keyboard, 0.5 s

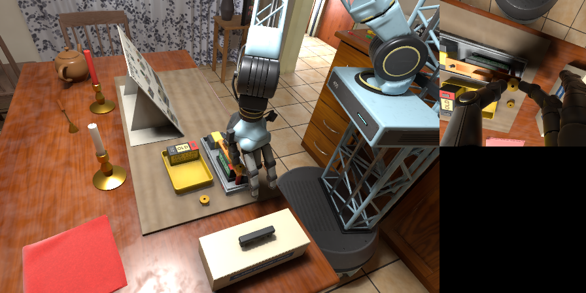R 99 543 509, -1 100 0, 58 0 -81, 20, tips 0 -23 175, 30 100 174, 0 21 178, -30 95 176. Camera 648, 5 68 73, 100 -7 0

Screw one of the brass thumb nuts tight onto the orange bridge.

> e51 x14 index 0 -4 2
